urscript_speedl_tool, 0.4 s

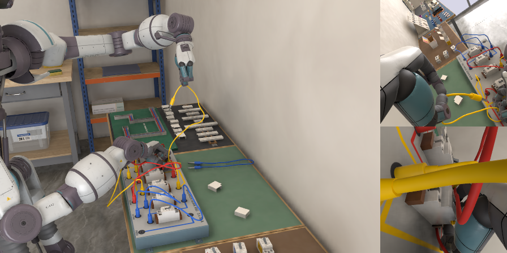R -107 789 1502, 73 68 10, 3 -18 98, 0, tips 18 44 132, 28 70 135, 9 56 79. L -37 465 1546, 1 100 -3, -25 3 97, 0, tips 25 -49 134, 28 -65 136, 9 -56 78. Base. Camera 843, -1 38 92, 100 4 0

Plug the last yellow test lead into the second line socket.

speedl(in_tool([-0.010, 0.003, -0.018, 0.00, 0.00, 0.00]), a=5) # right
rq_move(232) # right
set_thumb([-0.007, -0.077, 0.033]) # right
set_index([-0.014, 0.084, 0.034]) # right
set_middle([-0.001, -0.004, 0.035]) # right
speedl(in_tool([0.000, 0.000, 0.000, 0.00, 0.00, 0.00]), a=5) # left
rq_move(254) # left
set_thumb([0.000, 0.000, 0.000]) # left
set_index([0.000, 0.000, 0.000]) # left
set_middle([0.000, 0.000, 0.000]) # left
set_base([0.000, 0.000, 0.000])
